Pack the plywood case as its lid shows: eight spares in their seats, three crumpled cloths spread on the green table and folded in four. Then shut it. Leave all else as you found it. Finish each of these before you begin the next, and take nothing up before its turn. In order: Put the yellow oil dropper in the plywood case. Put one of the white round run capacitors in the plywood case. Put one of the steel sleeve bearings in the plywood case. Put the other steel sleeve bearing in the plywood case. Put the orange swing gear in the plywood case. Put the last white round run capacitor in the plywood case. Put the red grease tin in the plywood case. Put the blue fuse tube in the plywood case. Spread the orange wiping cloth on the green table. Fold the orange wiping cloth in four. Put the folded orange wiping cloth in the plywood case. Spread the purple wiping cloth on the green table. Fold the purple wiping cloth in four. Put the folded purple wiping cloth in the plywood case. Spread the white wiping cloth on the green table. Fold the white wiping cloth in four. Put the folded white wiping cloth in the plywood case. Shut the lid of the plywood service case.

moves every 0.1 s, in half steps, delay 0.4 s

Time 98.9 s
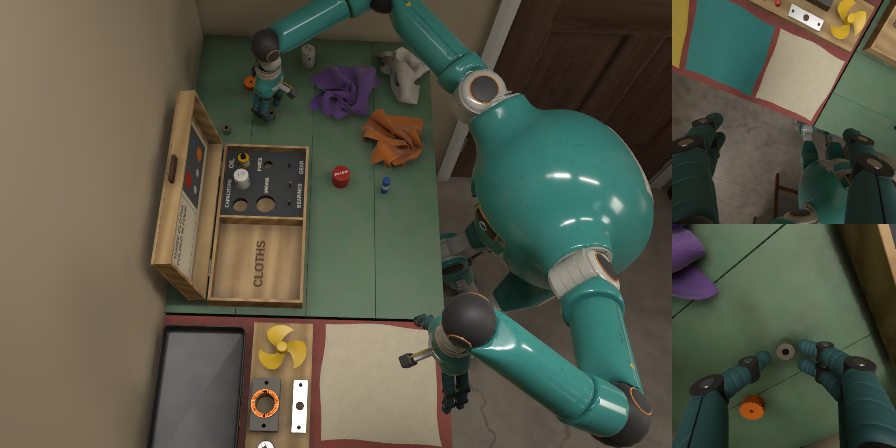C564 R473831489500600500448500414029t500477645i512523646m488523646e539761522 L553756308500600501467499595126t500575645i512426647m488426647e614733285

hold
Rt500503501i500495500m500495500
Rt500504501i500494500m500494500
R500500500t500505500
Rt500506500i500494500m500494500
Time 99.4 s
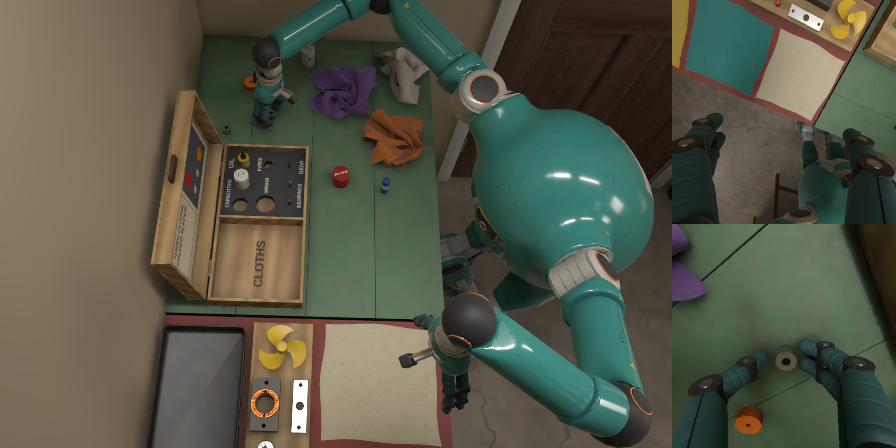C564 R473835489500600500448500414032t500475645i512524647m488524647e538761521 L553756308500600501467499595126t500575645i512426647m488426647e614733285

Rt500506500i500494500m500494500
Rt500505500i500494500m500494500
Rt500506500i500494500m500494500
Rt500502499i500498499m500498499
Rt500507497i500495498m500494498
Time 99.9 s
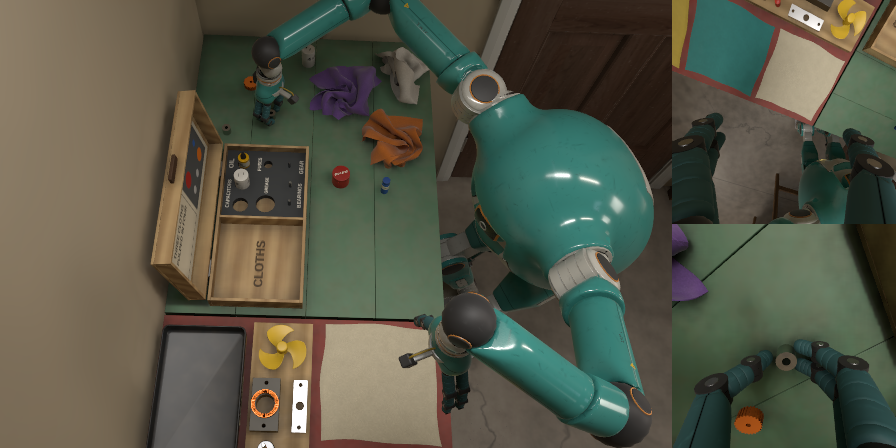C564 R473835489500600500448500414019t500481646i512517647m488517647e538761522 L553756308500600501467499595126t500575645i512426647m488426647e614733285

Rt500513494i500491496m500490495
Rt500517492i500487494m500487494
Rt500516493i500488495m500487494
Ri500488495m500487495
hold
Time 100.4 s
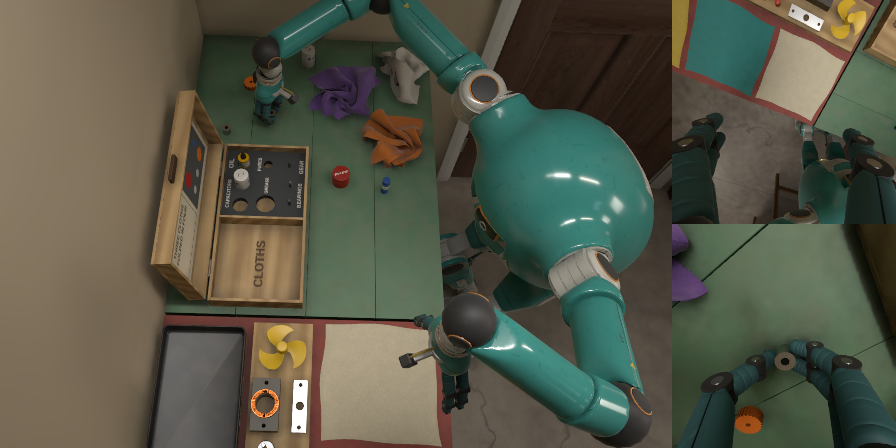C564 R473835489500600500448500414012t500484646i512513647m488514647e538761521 L553756308500600501467499595126t500575645i512426647m488426647e614733285

hold
R500480500
R501458498
R501436498
R502426494
R504426481
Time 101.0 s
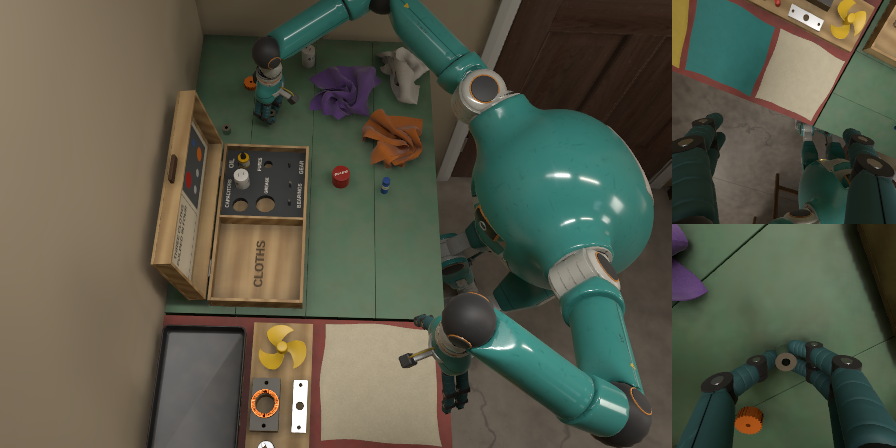C564 R473834489500600501448500414010t500485645i512512646m488513647e539760522 L553756308500600501467499595126t500575645i512426647m488426647e614733285

R509438463
R515458444
R518476429
R520490423e481492479
R519494421498500499500e478490475
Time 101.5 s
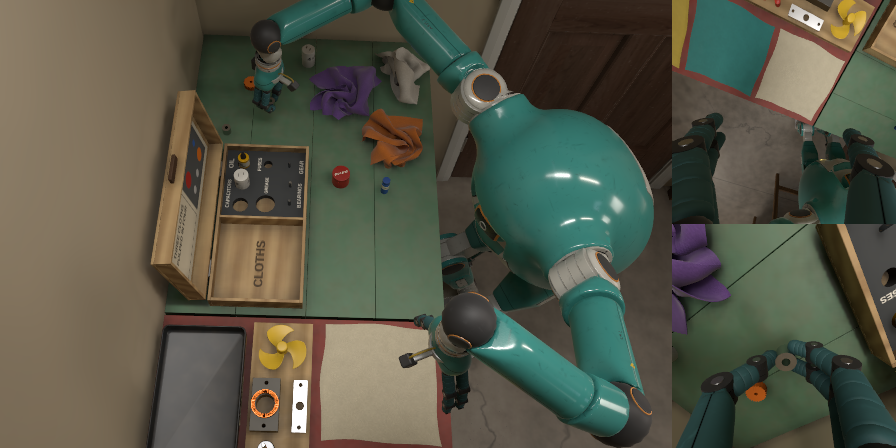C564 R474817486499600500449500414010t500485645i512512646m488513647e539757521 L553756309500600501467499595126t500575645i512426647m488426647e614733285

R521496422e477492474
R521496422
R520496423
R518498422
R516498421
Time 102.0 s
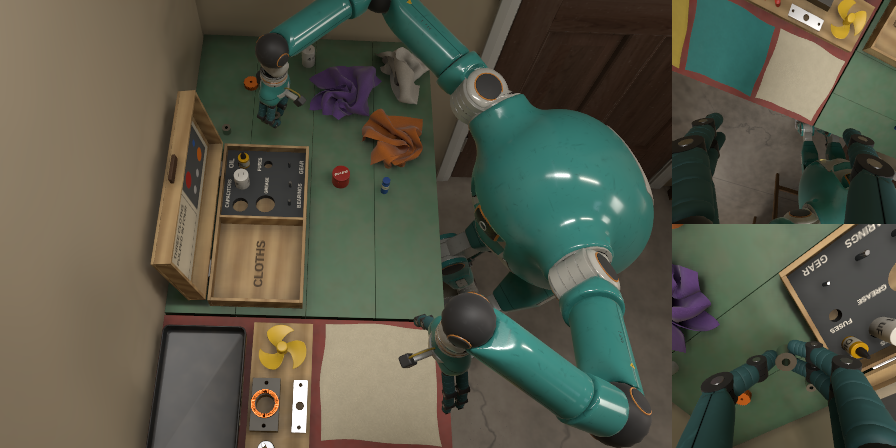C564 R479812467500600501449500414010t500485645i512512646m488513647e534755516 L553756308500600501467499595126t500575645i512426647m488426647e614733285

R515498420
R515500420e472492453
R512502420e472490449
R508504420497500500500
R505506423
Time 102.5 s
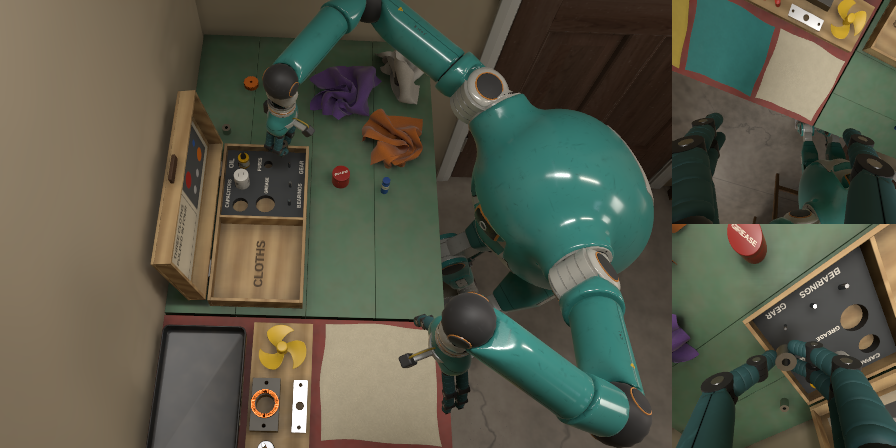C564 R484811447500600501449501414010t500485645i512512646m488513647e526755506 L553756308500600501467499595126t500575645i512426647m488426647e614733285

R505504437
R505502455
R502500477
R500500493
hold
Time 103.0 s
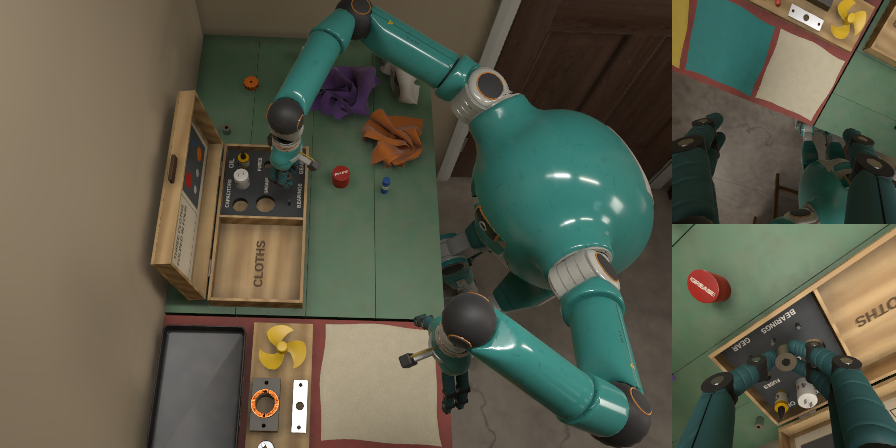C564 R487812426500600500449500414010t500485645i512512646m488513647e519754492 L553756308500600501467499595126t500575645i512426647m488426647e614733285

hold
R500508500
R500516500
R500524503
R500530503
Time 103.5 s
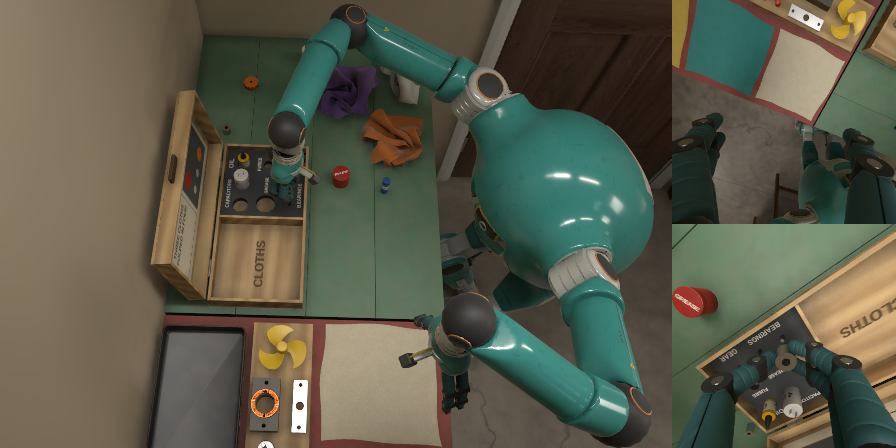C564 R487812422500600500449500414010t500485645i512512646m488513647e518754489 L553756309500600501467499595126t500575645i512426647m488426647e614733285

R502532501
R500530500
R500524500e498502496
R500518500
hold
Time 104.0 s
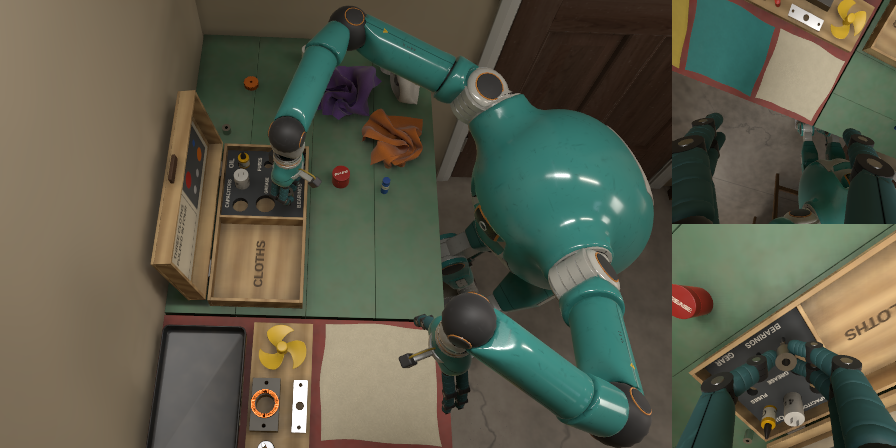C564 R487818422500600500448500414010t500485645i512512646m488513647e518757490 L553756308500600501467499595126t500575645i512426647m488426647e614733285

hold
hold
R500500500
R500504500
R500508500
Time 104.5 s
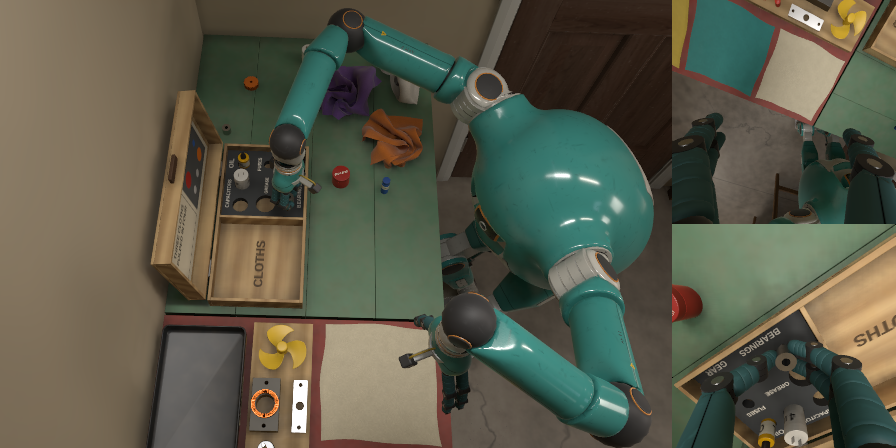C564 R487823422500600500448500414010t500485645i512512646m488513647e517758490 L553756308500600501467499595126t500575645i512426647m488426647e614733285

R500508500
R500508500
R500508500i500489496m500486494
R500510500
R500500500
hold
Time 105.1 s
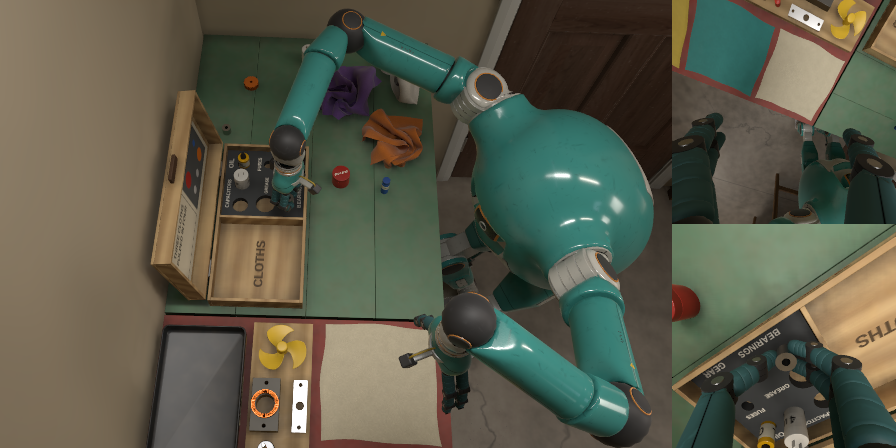C564 R487824422500600500448500414010t500485645i512512646m488513647e517758490 L553756308500600501467499595126t500575645i512426647m488426647e614733285

hold
R500500500
hold
hold
R500500503
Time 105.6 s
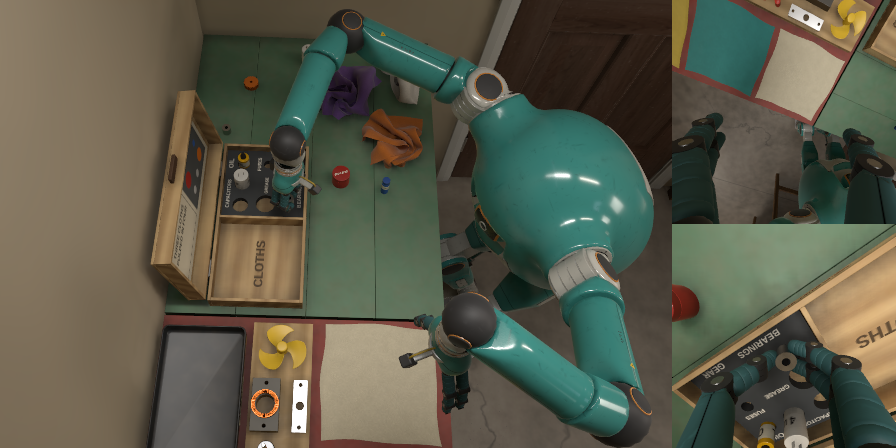C564 R487824422500600500448500414010t500486645i512512646m488513646e517758490 L553756308500600501467499595126t500575645i512426647m488426647e614733285

R499500504
R500500507
hold
R500500503
hold
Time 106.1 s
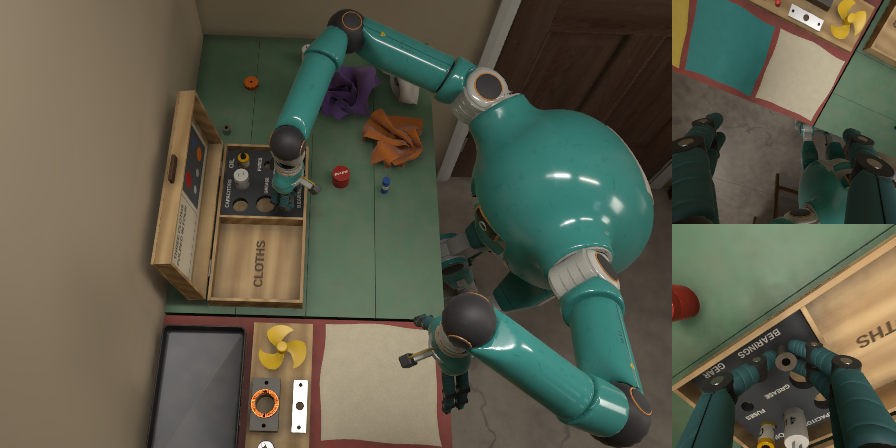C564 R487824422500600500448500414010t500486645i512512646m488513646e517758490 L553756308500600501467499595126t500575645i512426647m488426647e614733285

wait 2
R500502500
R500506500
R500510500
R500510500
R500510500502498501500
R500508500
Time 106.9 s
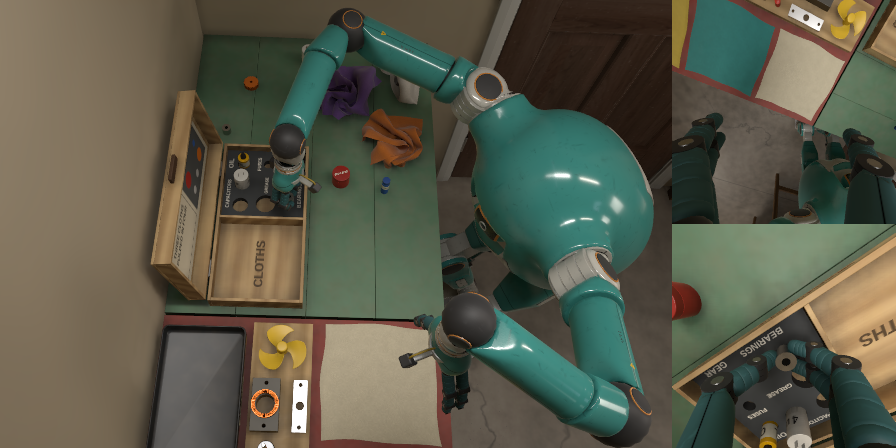C564 R487825423500600500448500414010t500486645i512512646m488513646e518759491 L553756308500600501467499595126t500575645i512426647m488426647e614733285

R500508500500500500500
R500510500
R500510500
R500508500
R502508501
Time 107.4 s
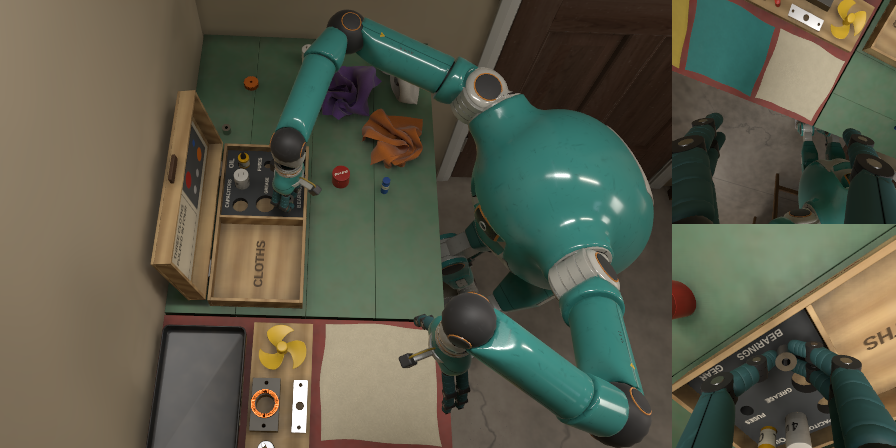C564 R487827423500600500449500414010t500486645i512512646m488513646e517760490 L553756308500600501467499595126t500575645i512426647m488426647e614733285

R502510501
R500510500
R500500500
hold
hold
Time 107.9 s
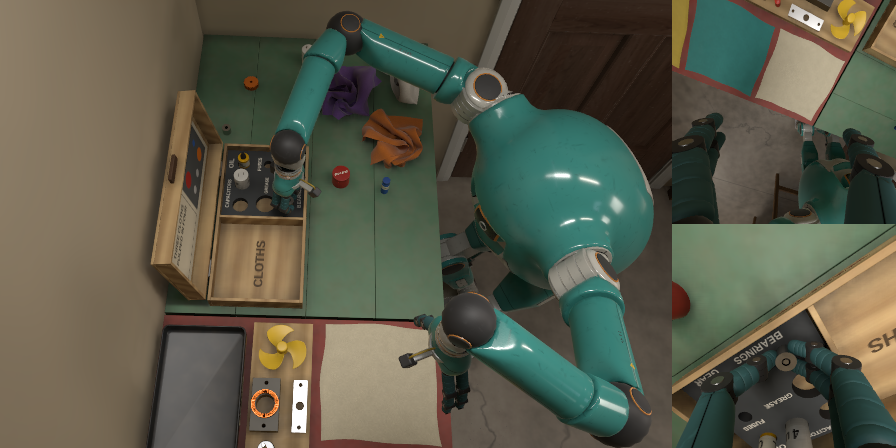C564 R487829423500600500449500414010t500485645i512512646m488513646e517761491 L553756308500600501467499595126t500575645i512426647m488426647e614733285

hold
hold
hold
Rt500510496i500492497m500491496
Rt500502499i500498499m500498499
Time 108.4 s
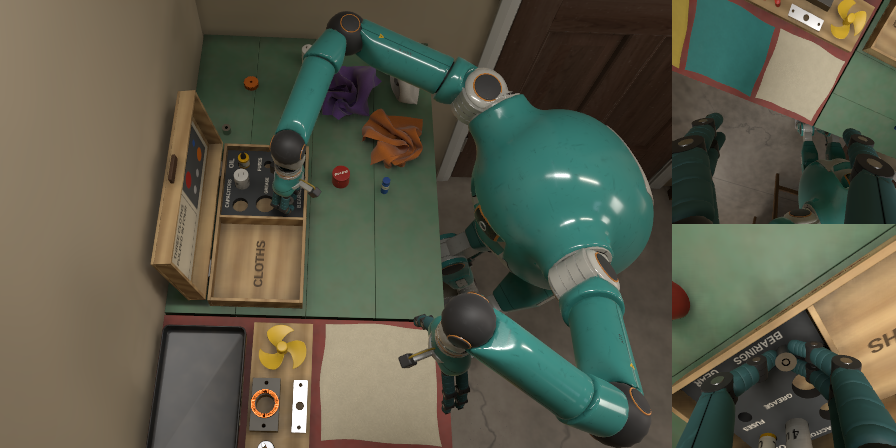C564 R487829423500600500449500414010t500485645i512512646m488513646e517761490 L553756308500600501467499595126t500575645i512426647m488426647e614733285

Rt500499500i500501500m500501500
Rt500498500i500503500m500502500
Rt500497500i500504500m500503500
Rt500497500i500504500m500504500
Rt500497500i500504500
Rt500497500
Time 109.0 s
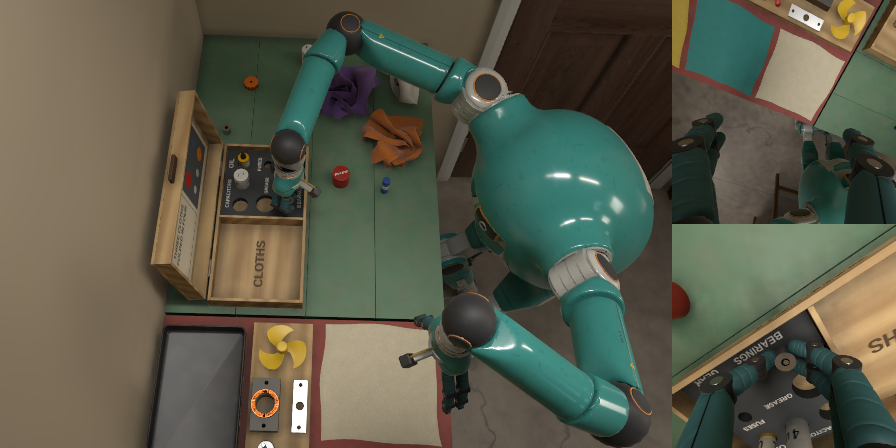C564 R487829423500600500449500414014t500483645i512514646m488514647e517761490 L553756308500600501467499595126t500575645i512426647m488426647e614733285

Ri500501500
Rt500499500
hold
Rt500501500
hold
R500496500
R500484500
R500472500i500501500m500501500
R500466500
R500470500m500501500
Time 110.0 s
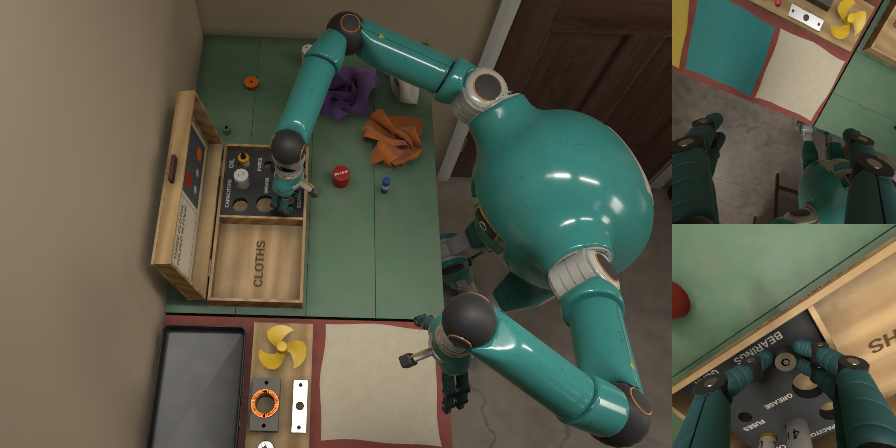C564 R487829423500600500449500414021t500480645i512518646m488518647e517761490 L553756308500600501467499595126t500575645i512426647m488426647e614733285

R499484502i500501500
R499496502t500499500
R500500500
hold
R500494500i500501500m500501500
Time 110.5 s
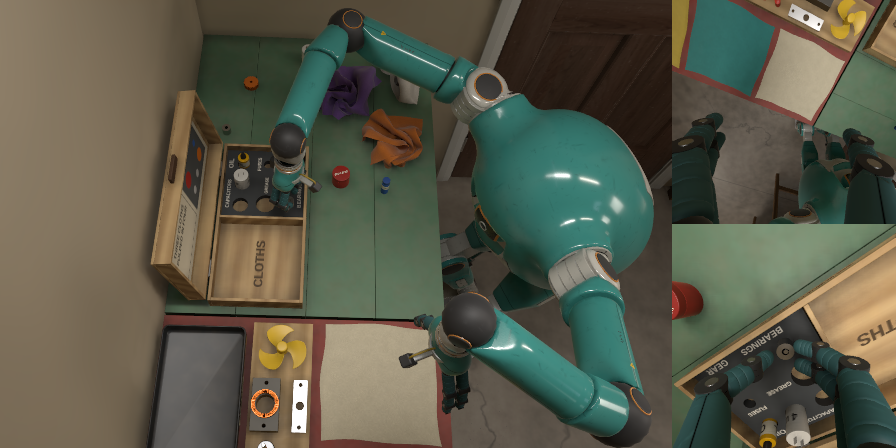C564 R487822423500600500449500414022t500480645i512519646m488519647e518758491 L553756308500600501467499595126t500575645i512426647m488426647e614733285

R501474506500494500500
R498454513500488500500t500499500i500501500m500501500
R495446528500482500500i500501500m500501500
R489454544501476498500i500501500m500501500
R485470553501470498500
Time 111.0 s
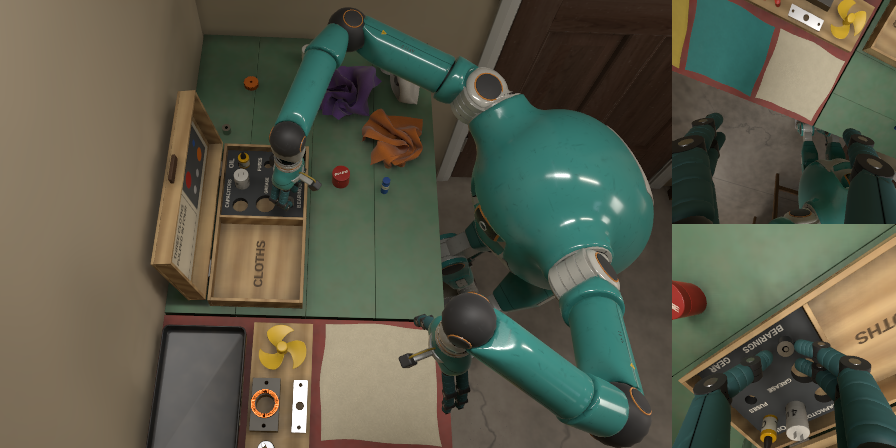C564 R487820424500600500450500413023t500479645i512520646m488520647e518757491 L553756308500600501467499595126t500575645i512426647m488426647e614733285

R481486558500468500500t500499500i500501500m500501500e521494537
R480496564500466500500
R478498565502466501500i500501500m500501500
R477498567503466500500
R477498567501466498500t500499500i500501500m500501500
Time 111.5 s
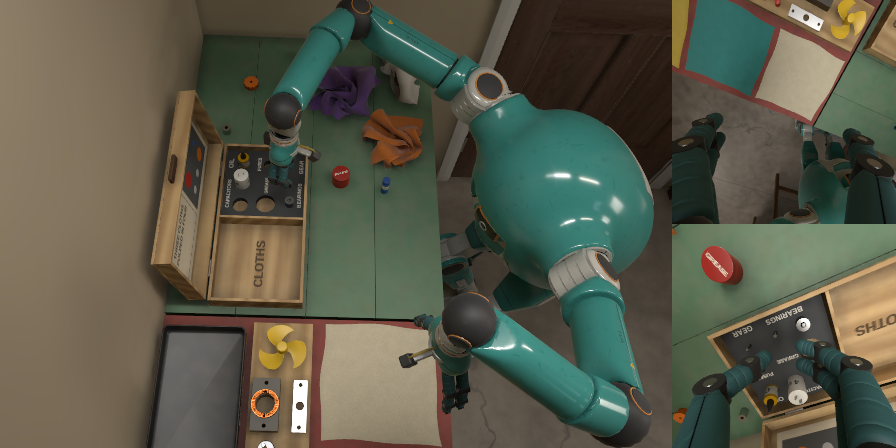C564 R484810435500600500472500404026t500478645i512521646m488521647e522755499 L553756308500600501467499595126t500575645i512426647m488426647e614733285

R479498568501466498500
R479498568500466500500i500501500m500501500
R480498567500466500500
R478498565502466501500t500499500i500501500m500501500
R478498565502464501500e516496519
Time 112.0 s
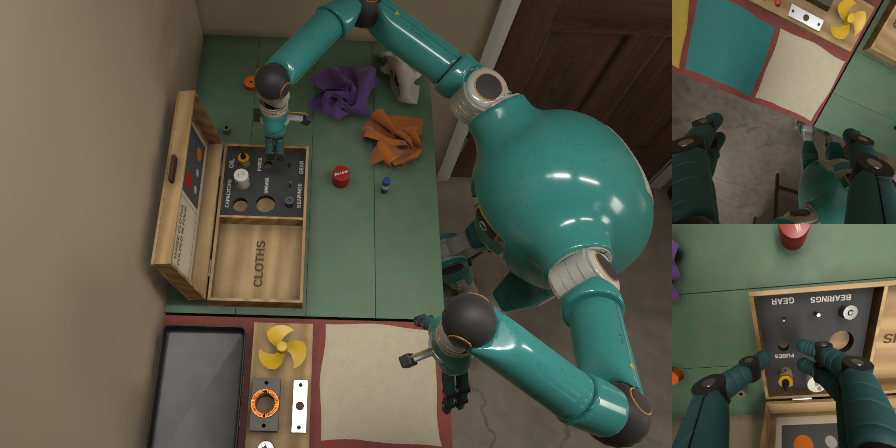C564 R478810453500600500503500400028t500477645i512522647m488522647e528756508 L553756308500600501467499595126t500575645i512426647m488426647e614733285

R477498564501464498500
R473498559501466498500
R469502551500466500500
R462502540502466501500
R458502524502466501500
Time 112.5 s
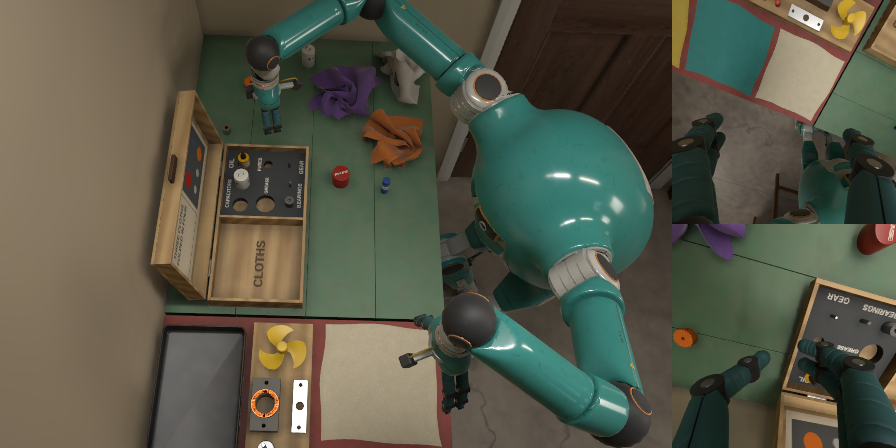C564 R472809470500600500535500406030t500476645i512523647m488523647e532756514 L553756309500600501467499595126t500575645i512426647m488426647e614733285

R452504513500466500500
R447506506500466500500
R444508502502466501500
R446508501502466501500
R453510501500466500500
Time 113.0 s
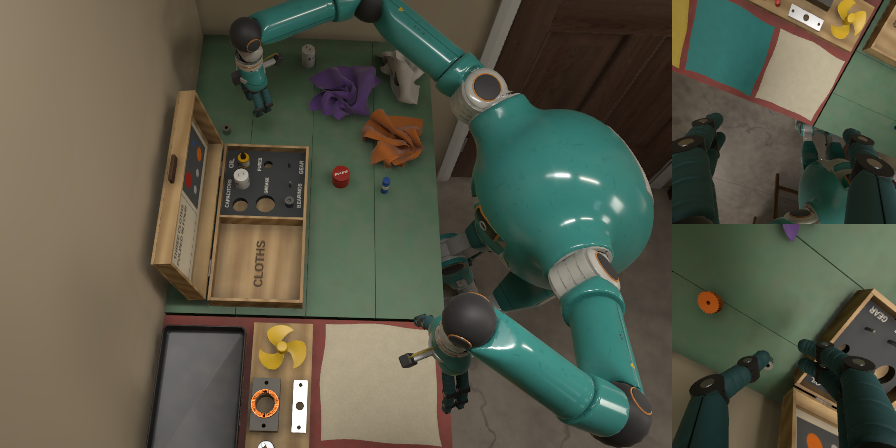C564 R462809479500600500562500422030t500476645i512523647m488523647e529758510 L553756308500600501467499595126t500575645i512426647m488426647e614733285

R458520500500468500500
R464542499502478501500
R472558498502488501500
R484556498e492520484
R494542498
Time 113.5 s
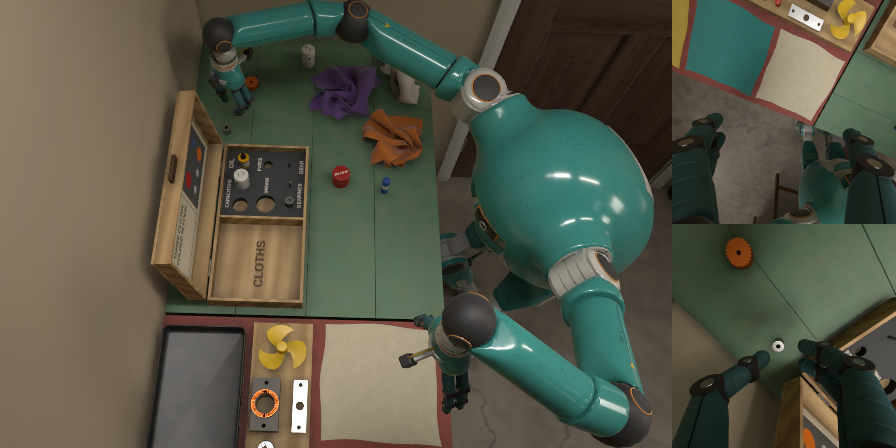C564 R448812480501600499583499444030t500476645i512523647m488523647e520762497 L553756308500600501467499595126t500575645i512426647m488426647e614733285

R500522497
hold
hold
R500510497
R500524493t500499500i500501500m500501500
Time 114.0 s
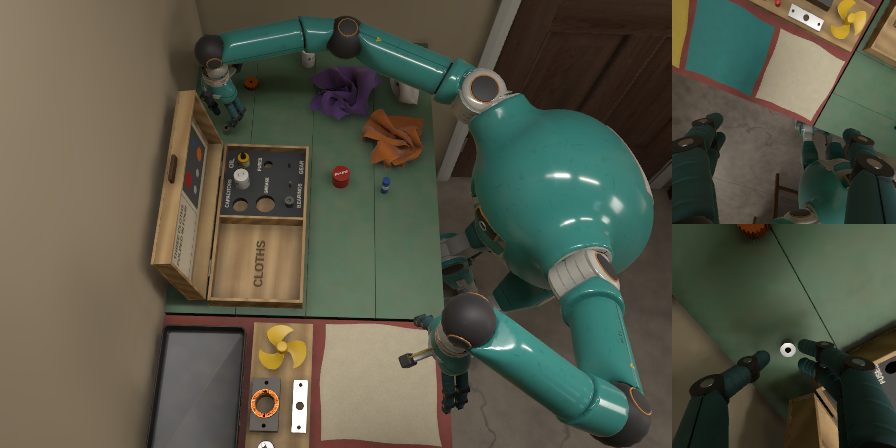C564 R444824479500600500586500449030t500476645i512523647m488523647e517767493 L553756308500600501467499595126t500575645i512426647m488426647e614733285

R500536490
R499540492
R500536497
R500526500
R500514500
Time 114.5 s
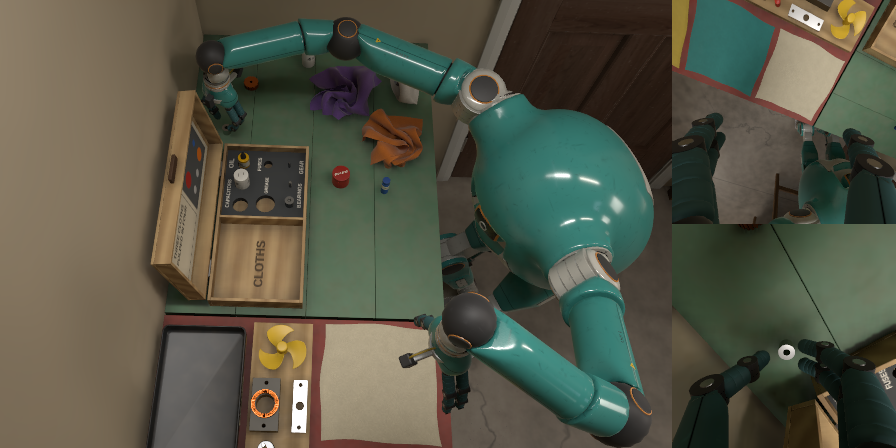C564 R444829478500600500586500449031t500475645i512524647m488524647e517769493 L553756308500600501467499595126t500575645i512426647m488426647e614733285

hold
hold
Rt500504500i500496500m500495500
Ri500495500
Rt500504500i500495500m500495500
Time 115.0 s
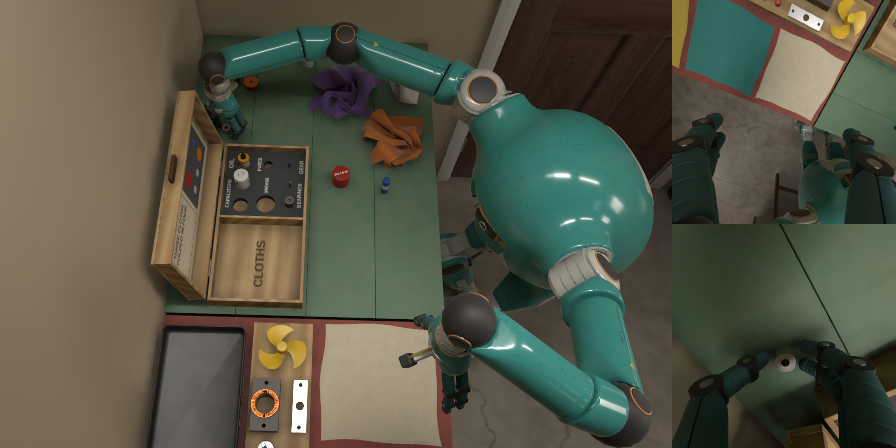C564 R444834477500600500586500449032t500475645i512524647m488524647e516772493 L553756308500600501467499595126t500575645i512426647m488426647e614733285

Rt500504500i500495500m500495500
Rt500504500i500495500m500495500
Rt500504500i500495500m500495500
Rt500504500i500495500m500495500
Rt500504500i500495500m500494500
Rt500499500i500495500m500499500
Ri500497500
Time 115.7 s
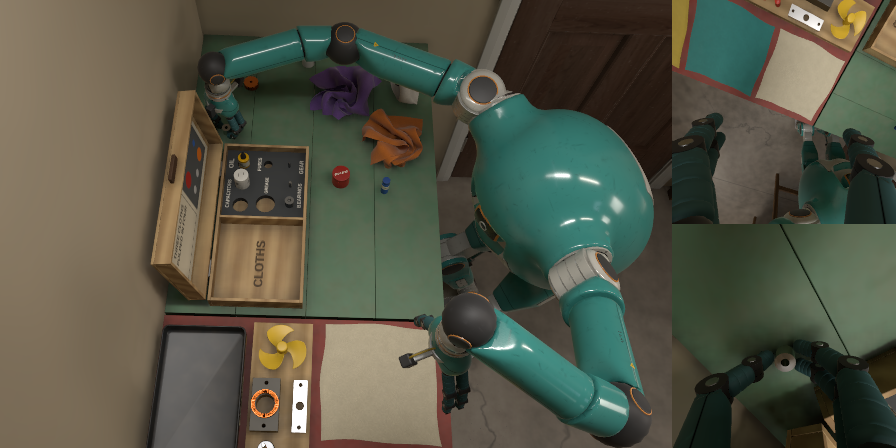C564 R444834477500600500586500449018t500482645i512516647m488517647e516772493 L553756308500600501467499595126t500575645i512426647m488426647e614733285

Rt500507497i500496498m500494497
Rt500514495i500493497m500490496
hold
Ri500493497
Rm500490497
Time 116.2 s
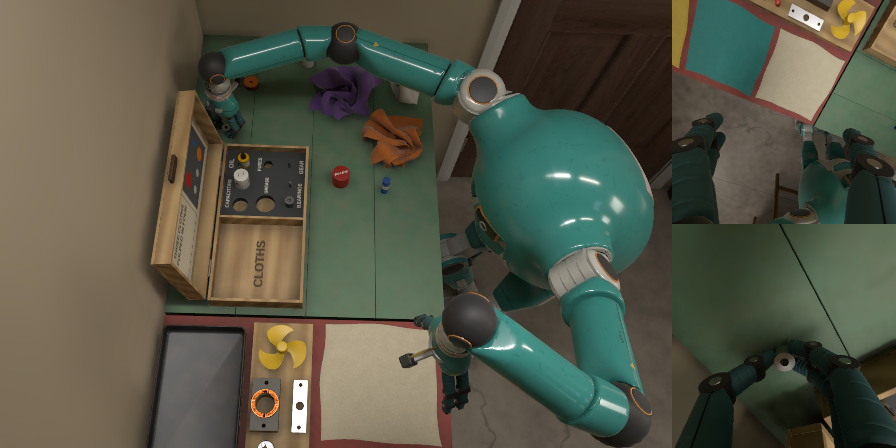C564 R444834477500600500586500449014t500482646i512512647m488515647e516772493 L553756308500600501467499595126t500575645i512426647m488426647e614733285

hold
Ri500492497
R500498500t500512495
R502480501i500492496m500489496
R503460502
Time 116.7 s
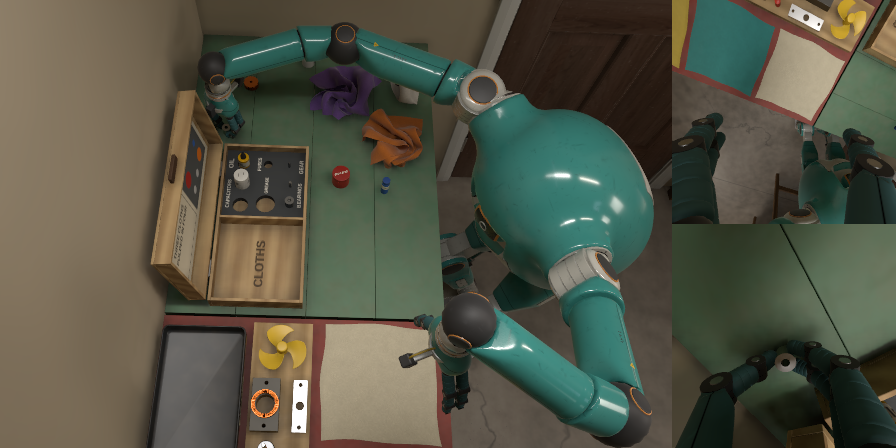C564 R444834477500600500586500449011t500485645i512511646m488514647e516772493 L553756308500600501467499595126t500575645i512426647m488426647e614733285

R503440502t500513495i500491496
R506430502
R517434500500508500500m500488495e511464515
R528446498500516500500e518464527
R536462494500524500500
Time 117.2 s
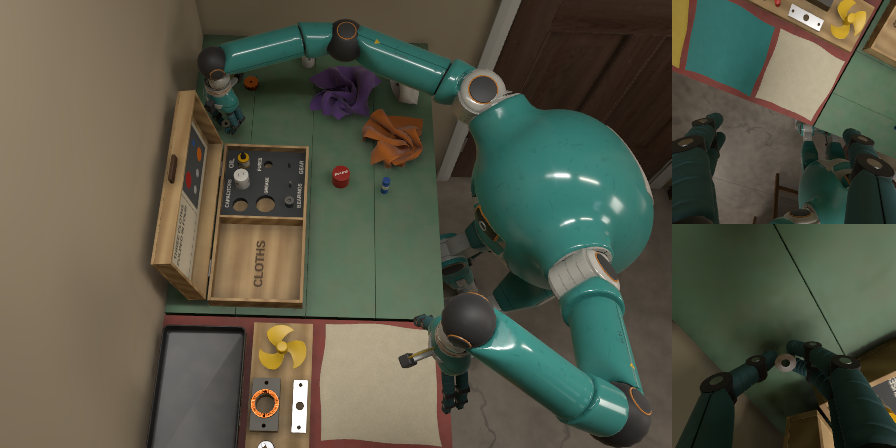C564 R444827478500600500586500449010t500485645i512511646m488514647e517769494 L553756308500600501467499595126t500575645i512426647m488426647e614733285

R543476491500530500500
R546482491500532500500t500514494
R549486490500532500500i500490496
R549486490498532499500t500515494m500487495
R550486488498534499500
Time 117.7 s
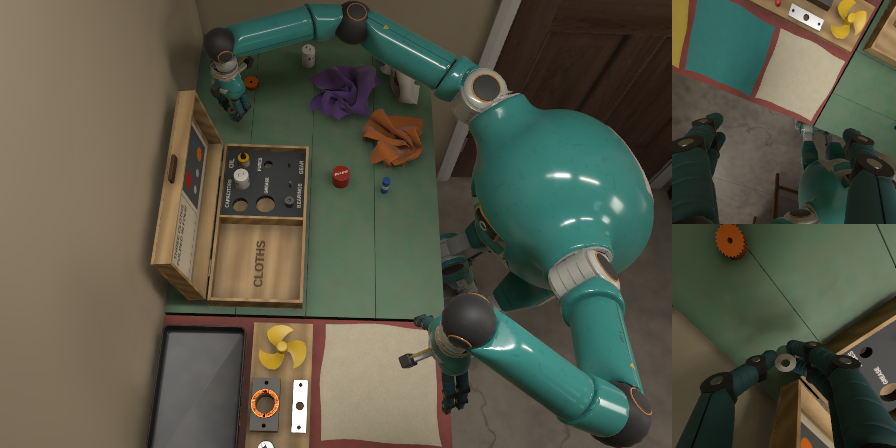C564 R452814476500600500576501435010t500485645i512511646m488513647e522761502 L553756308500600501467499595126t500575645i512426647m488426647e614733285

R548486487500534500500
R546486483500532500500
R543488474498532499500
R541490463498534499500
R537494448498534499500
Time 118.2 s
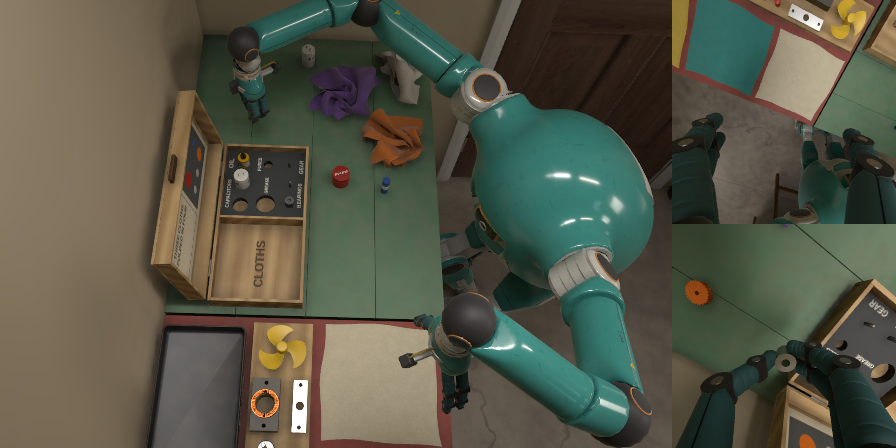C564 R466811474500600501553501415010t500485645i512511646m488513647e530758511 L553756308500600501467499595126t500575645i512426647m488426647e614733285

R532496437500532500500e492492487
R530496430500532500500e488486479
R528496429500534500500
R528498429498534499500
R530498430497532500500
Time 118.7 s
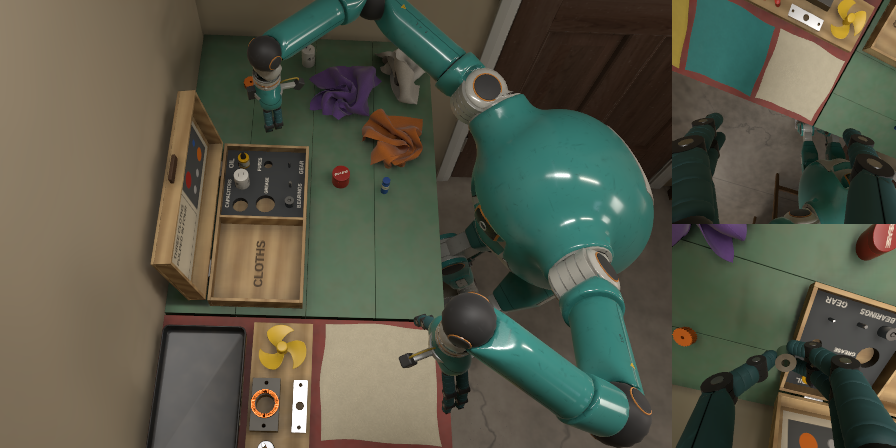C564 R476809463500600501526501403010t500485645i512511646m488513647e531756512 L553756309500600501467499595126t500575645i512426647m488426647e614733285

R528500432497532500500
R526504435500532500500
R520520448500526500500
R515536462498516499500
R508544481498508499500
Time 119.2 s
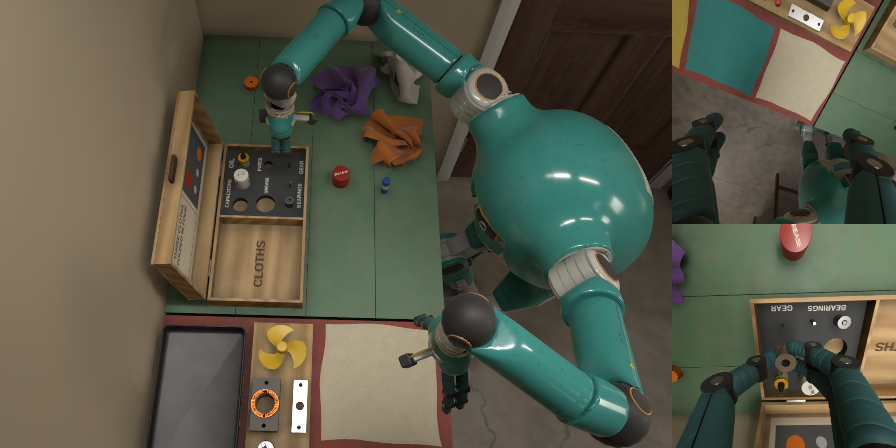C564 R484808444500600500495500400010t500485645i512511646m488513647e526755505 L553756308500600501467499595126t500575645i512426647m488426647e614733285

R503540495
R502522501
hold
R500500500
hold
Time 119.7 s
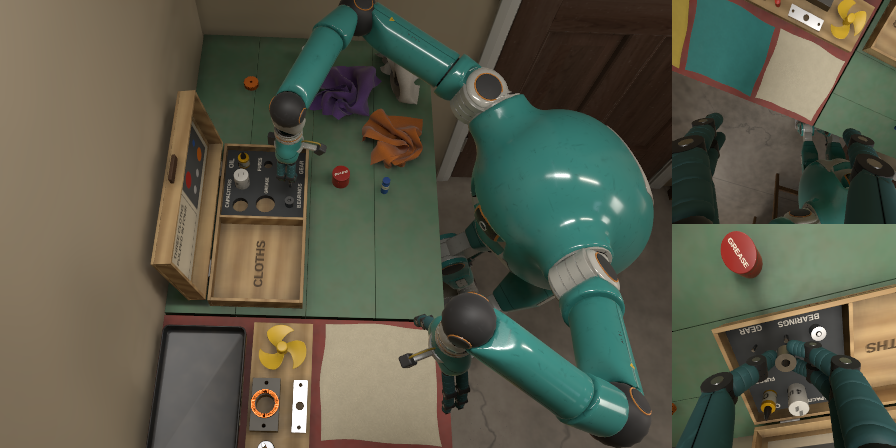C564 R488816436500600500481500402010t500485645i512511646m488513647e523757501 L553756308500600501467499595126t500575645i512426647m488426647e614733285

hold
R500506500e500496497
R500514497e500496497
R500520497
R501524498
R500520500
R498514499
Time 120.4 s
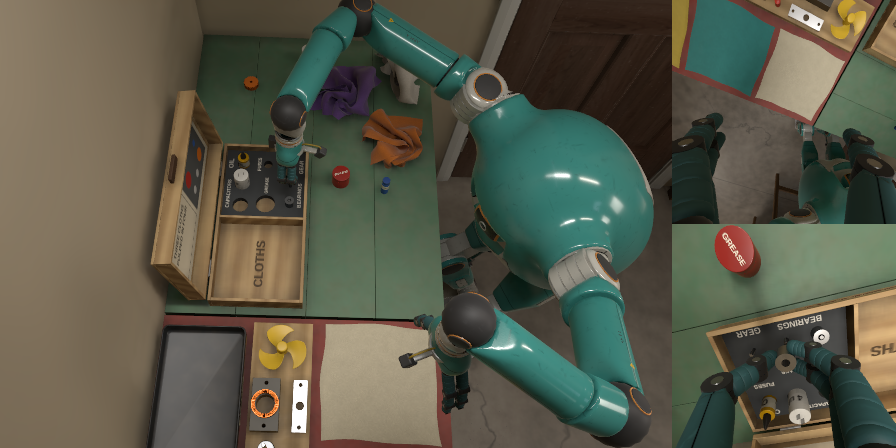C564 R488818436501600500481500402010t500485645i512511646m488513647e523757501 L553756308500600501467499595126t500575645i512426647m488426647e614733285

R500508500
hold
hold
hold
R500502500
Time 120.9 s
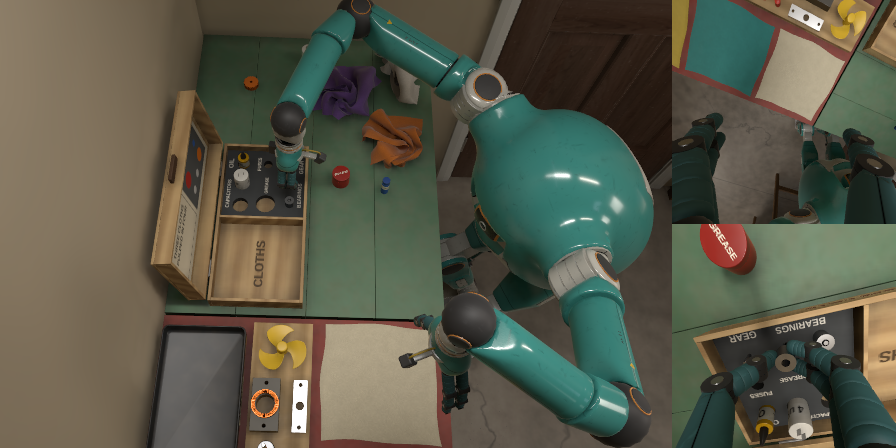C564 R488823435500600500482500402010t500485645i512511646m488513647e522759501 L553756308500600501467499595126t500575645i512426647m488426647e614733285

R500504500
R501508498
R501510498
R500508500
R500508500
R500508500
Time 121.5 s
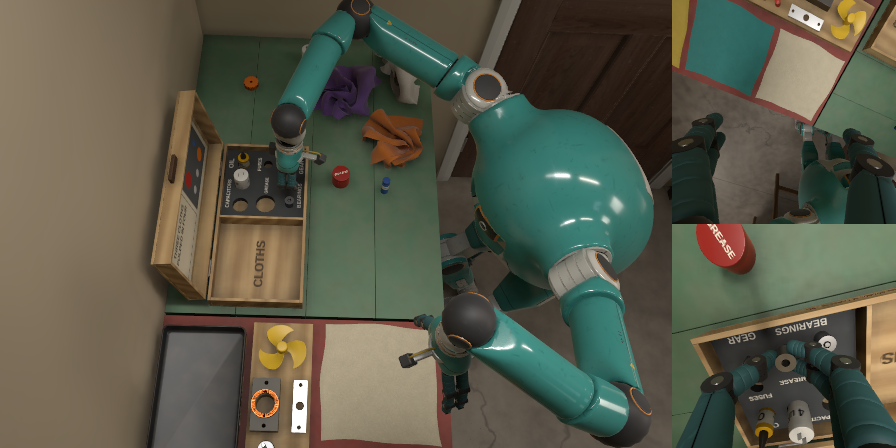C564 R488824435500600500481500402010t500485645i512511646m488513647e522759501 L553756308500600501467499595126t500575645i512426647m488426647e614733285

R500510500
R500510500
R500508500
R502508501
R502510501
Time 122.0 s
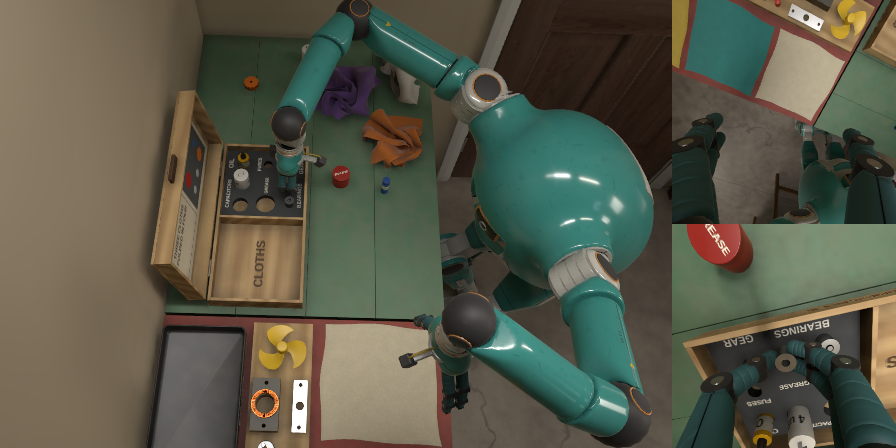C564 R488827435500600500482500402010t500485645i512511646m488513647e522760501 L553756308500600501467499595126t500575645i512426647m488426647e614733285

R500510500
R500510500
R500510500
R500500500
hold
